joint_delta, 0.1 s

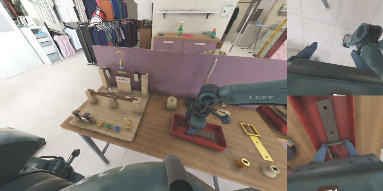R joints 112 31 -126 112 -80 61 -12, 409 -130 801, 0 0 -100, -99 11 0, 57. L joints 70 89 -148 134 18 -46 78, 105 340 607, -1 0 -100, -1 -100 0, 110. Torso joints 284. Base. Camera 111 22 1221, 73 19 -65, 26 -97 0

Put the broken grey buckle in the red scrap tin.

R499499499499499499501483 B500500500
